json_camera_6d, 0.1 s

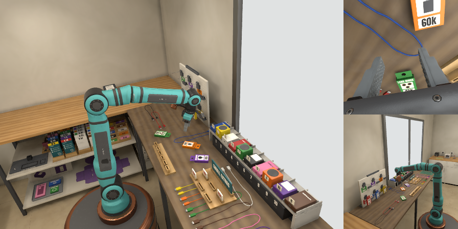R 96 81 1609, -12 82 56, -36 49 -79, 51. Camera 1759, -11 -87 -48
{"arm": {"position": [0.096, 0.081, 1.609], "rotation": [0.925, 0.300, -0.231, -0.358, 0.493, -0.793], "gripper": 0.051}}

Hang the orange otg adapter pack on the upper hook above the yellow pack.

{"arm": {"position": [0.127, 0.135, 1.570], "rotation": [0.908, 0.379, -0.181, -0.363, 0.489, -0.793], "gripper": 0.051}}
